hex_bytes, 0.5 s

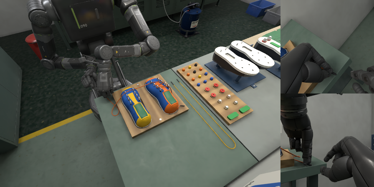R -269 586 490, 48 43 -76, -35 -70 -62, 4, tips 15 33 124, 16 60 125, 6 44 74, -10 40 66, -21 39 60. L -216 588 441, -9 100 -1, -6 1 100, 0, tips 9 -42 124, 18 -46 124, 6 -43 69, -10 -41 61, -21 -40 55. Base. Camera 604, -3 80 61, 100 4 0

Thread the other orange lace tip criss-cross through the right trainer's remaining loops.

7FF8007FB800800800F4280080080080080080080080080080080080080080080083386F8028197FB66CFFF8007FB8047F98078038007FD80E80180B8167FA80B818800800800
